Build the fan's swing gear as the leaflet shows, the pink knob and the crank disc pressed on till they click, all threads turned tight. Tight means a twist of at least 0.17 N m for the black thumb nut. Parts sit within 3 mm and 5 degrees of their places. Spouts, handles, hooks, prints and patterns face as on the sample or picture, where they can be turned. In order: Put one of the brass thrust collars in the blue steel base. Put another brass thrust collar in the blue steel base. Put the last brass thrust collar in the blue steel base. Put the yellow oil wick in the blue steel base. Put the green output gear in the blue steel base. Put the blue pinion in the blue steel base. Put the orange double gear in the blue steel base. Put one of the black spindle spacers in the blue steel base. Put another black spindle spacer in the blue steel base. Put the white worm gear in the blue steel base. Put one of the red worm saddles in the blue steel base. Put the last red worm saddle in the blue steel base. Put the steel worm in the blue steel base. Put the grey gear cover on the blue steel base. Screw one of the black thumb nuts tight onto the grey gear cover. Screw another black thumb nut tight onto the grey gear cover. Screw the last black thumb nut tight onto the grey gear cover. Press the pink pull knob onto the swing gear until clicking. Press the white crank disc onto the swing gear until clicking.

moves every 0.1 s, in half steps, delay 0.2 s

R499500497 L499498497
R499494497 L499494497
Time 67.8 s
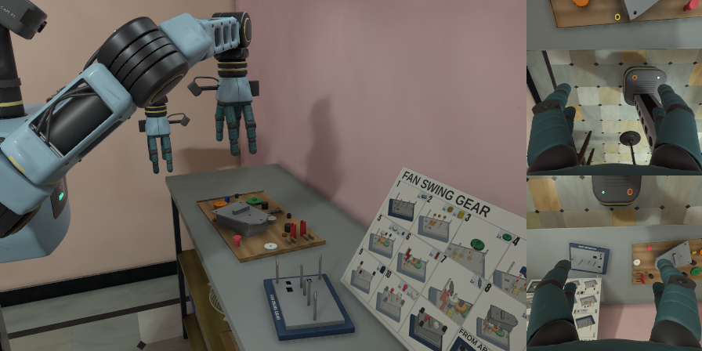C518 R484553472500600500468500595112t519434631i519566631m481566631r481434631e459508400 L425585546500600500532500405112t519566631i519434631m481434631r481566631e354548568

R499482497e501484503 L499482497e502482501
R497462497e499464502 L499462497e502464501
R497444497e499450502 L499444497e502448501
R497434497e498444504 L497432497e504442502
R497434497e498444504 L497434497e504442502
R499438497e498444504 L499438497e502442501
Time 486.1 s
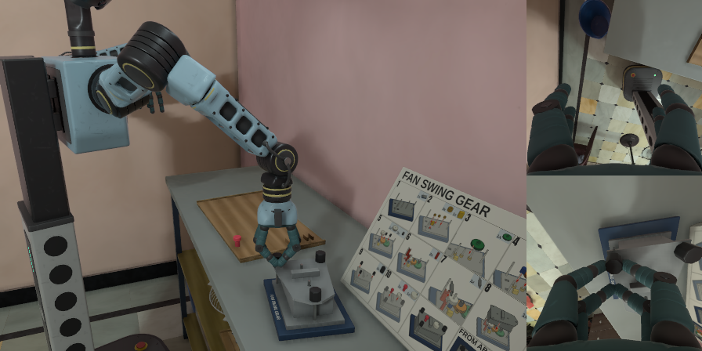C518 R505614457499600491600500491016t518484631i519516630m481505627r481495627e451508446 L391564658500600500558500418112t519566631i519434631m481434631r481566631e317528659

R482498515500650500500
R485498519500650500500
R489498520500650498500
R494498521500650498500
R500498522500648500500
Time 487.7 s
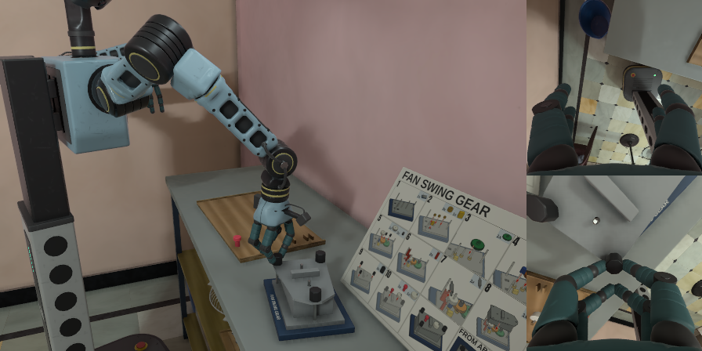C518 R502614465493600506434500425016t518484631i519516630m481505627r481495627e453505449 L391564658500600500558500418112t519566631i519434631m481434631r481566631e317528659

R498498498500486500500t500498500i500502500m500502500r500498500
R495498495500468500500t500496500i500503500m500504500r500496500
R494500491500436500500t500493499i500505499m500510501r500491501
R491500485500408500500t500494500i500506500m500512503r500489503
R493498481500382500500t501497500i500503500m500511503r500489503
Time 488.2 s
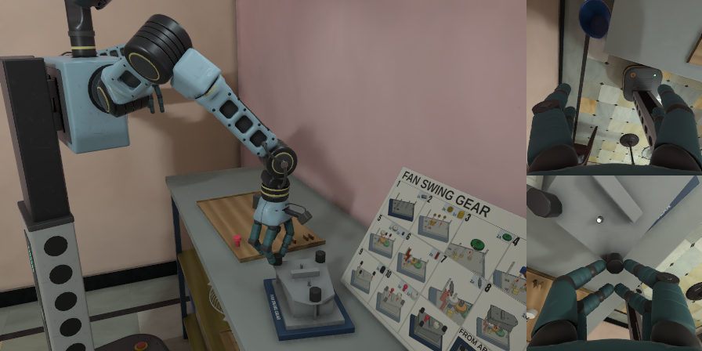C518 R502614465493600505442500419023t518481631i519520631m481508627r481491627e453505449 L392564658500600500558500418112t519566631i519434631m481434631r481566631e317528659

R494498479500366500500i500500501m500508502r500492502
R499498480500356500500m500505501r500495501
R502498479500352500500i500499500m500503501r500497501
R507498481500352500500m500502501r500498501
R511498482500350500500
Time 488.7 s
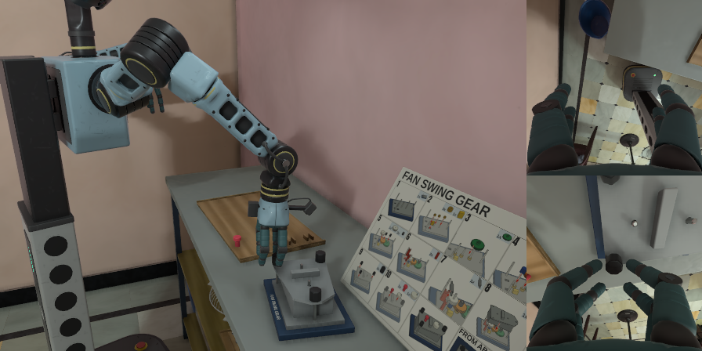C518 R501614461492600498522500402030t519477631i519523631m481521630r481479630e452507447 L391564658500600500558500418112t519566631i519434631m481434631r481566631e317528659

R514498485500350500500
R516498489500350500500
R519498493500350500500
R520498497500350500500
R520498500500350498500
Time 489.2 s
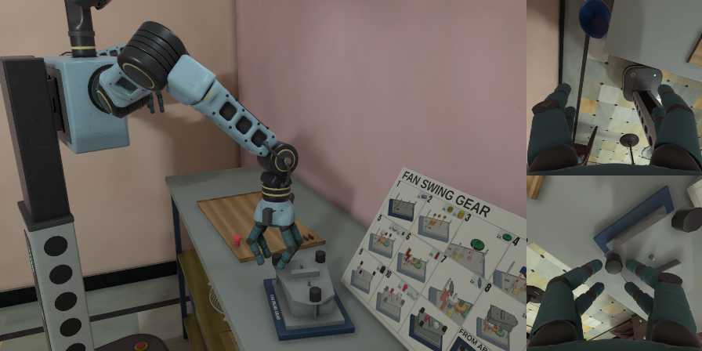C518 R504614458497600492595500468030t519477631i519523631m481523631r481477631e451508446 L391564658500600500558500418112t519566631i519434631m481434631r481566631e317528659

R517498505500352498500
R516498509500352498500
R515498514500350500500
R511498518500350500500
R507498519500350500500
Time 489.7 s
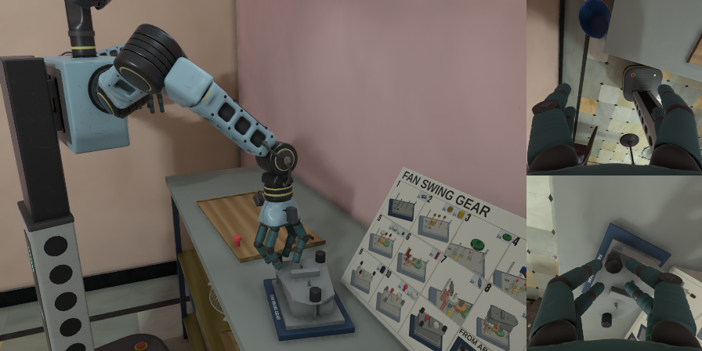C518 R508614458505600493582500557030t519477631i519523631m481523631r481477631e449509445 L392564658500600500558500418112t519566631i519434631m481434631r481566631e317528659

R503498520500350498500
R498498521500350498500
R494498521500350498500
R491498520500356500500
R489500516500374500500
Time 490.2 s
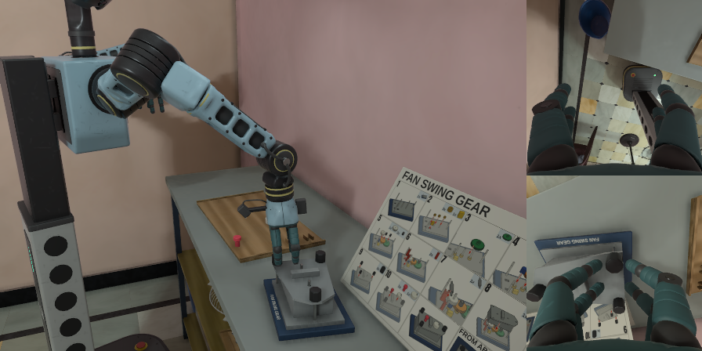C518 R510614462509600501493500600030t519477631i519523631m481523631r481477631e448511444 L392564658500600500558500418112t519566631i519434631m481434631r481566631e317528659

R490498512500400500500
R491500508500436500500
R494498503500466500500
hold
hold
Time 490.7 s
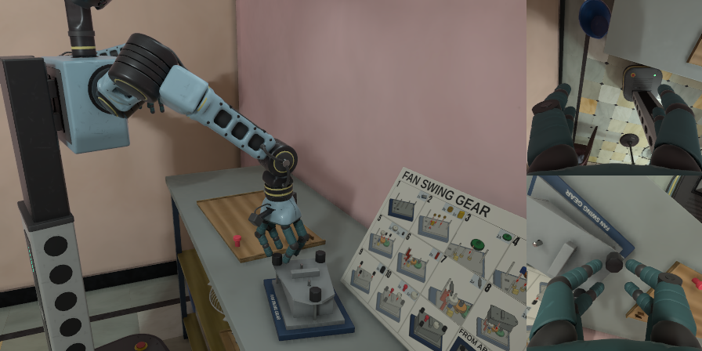C518 R509614466505600507422500562030t519477631i519523631m481523631r481477631e447513443 L392564658500600500558500418112t519566631i519434631m481434631r481566631e317528659

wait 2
Rt500510500i500495500m500495500r500505500
hold
Rt500504500m500495500r500505500
R498500500500502498500t500499500i500495500m500495500r500505500
R498500498500514498500t500501500i500499500m500499500r500501500
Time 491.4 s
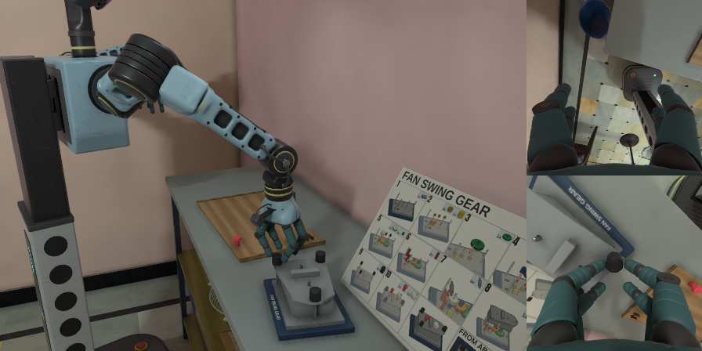C518 R509614466505600507419500559021t519483631i519520631m481520631r481480631e447513443 L392564658500600500558500418112t519566631i519434631m481434631r481566631e317528659

R499500496500532498500t500511496i500487495m500487495r500513495
R505500491500562500500t500520492i500475488m500476488r500524488
R506500489500592500500t500524488i500467482m500470482r500530482
R505498485500618500500m500479486r500521486
R503496481500636500500t500523488i500467481m500479487r500521487
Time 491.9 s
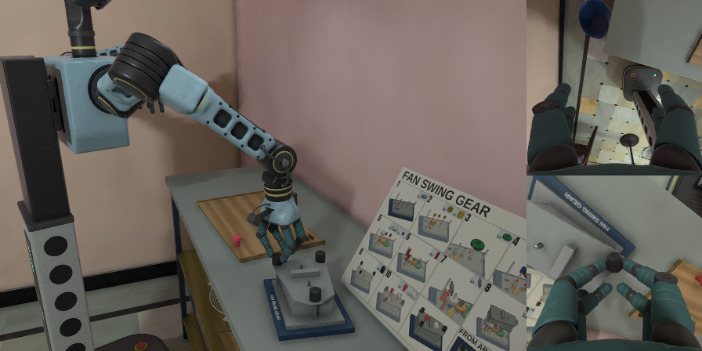C518 R509614465507600506429500570017t519484631i519517631m481507627r481493627e447513443 L392564658500600500558500418112t519566631i519434631m481434631r481566631e317528659

R500496480500644500500t500523489m500480488
R496496478500648500500
R491496481500650500500
R487496482500650498500
R483496485500650498500
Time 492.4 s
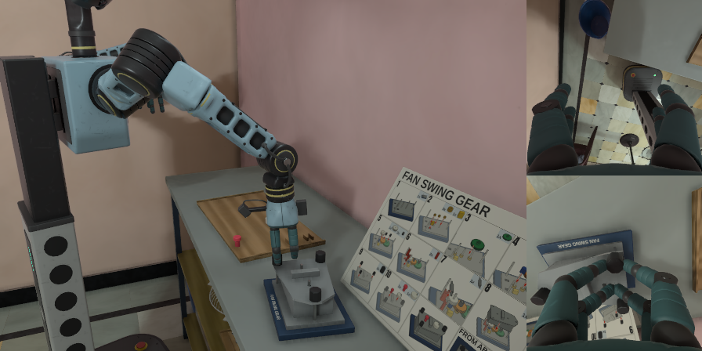C518 R510614461508600499510500599016t519485630i519517631m481505627r481495626e449511444 L392564658500600500558500418112t519566631i519434631m481434631r481566631e317528659

R481496487500650498500
R478496492500650500500
R477496496500650500500
R478496500500650500500
R476496504500652500500
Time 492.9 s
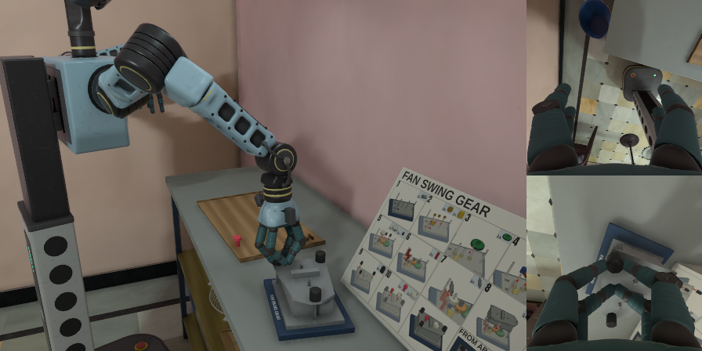C518 R507614458504600492591500542016t519485630i519517631m481505627r481495626e450509445 L392564658500600500558500418112t519566631i519434631m481434631r481566631e317528659

R479496508502652500500
R482496511502650500500e508490509
R484496515500650500500
R487496519500650500500
R491496520500650498500
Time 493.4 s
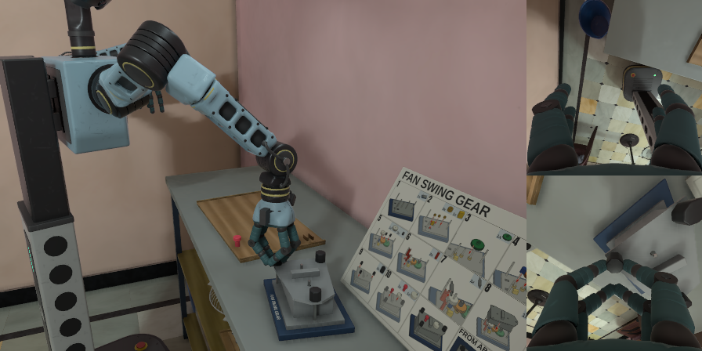C518 R503614458496600492588500453016t519485630i519517630m481505627r481495626e451508447 L391564658500600500558500418112t519566631i519434631m481434631r481566631e317528659

R496496521500650498500
R500496520500650498500
R503496520502646500500
R505496517502628500500
R506496511502602500500
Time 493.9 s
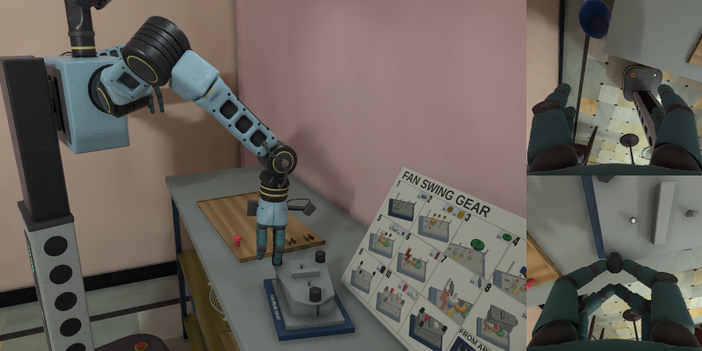C518 R501614463491600500495500400016t519485630i519517631m481505627r481495626e453506448 L391564658500600500558500418112t519566631i519434631m481434631r481566631e317528659

R505496507500566498500
hold
hold
hold
R498496498
